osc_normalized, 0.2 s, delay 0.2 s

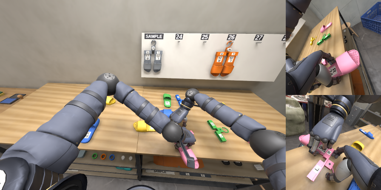R 484 -77 17, -19 -19 -96, -72 70 0, 60, tips 15 9 124, 24 84 125, 6 84 125, -10 40 66, -21 39 59. L 400 -101 17, 6 3 -100, -59 80 -1, 46, tips 15 -13 124, 24 -75 126, 7 -74 126, -10 -43 56, -22 -42 51. Base. Head 19 40. Camera 131 28 541, 73 25 -64, 32 -95 0

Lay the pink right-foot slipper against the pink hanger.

[0.000, 0.000, 0.000, 0.000, 0.000, 0.000, -0.26, 0.000, 0.000, 0.000, 0.000, 0.000, 0.000, 0.000, 0.000, 0.000, 0.000, 0.000, 0.000, 0.000, 0.000, 0.000, 0.001, 0.005, -0.002, -0.001, 0.003, -0.003, 0.31, 0.000, 0.000, 0.000, 0.000, 0.000, 0.000, 0.000, 0.000, 0.000, 0.000, 0.000, 0.000, 0.000, 0.000, 0.000, 0.000, 0.000, 0.000, 0.000, 0.000]
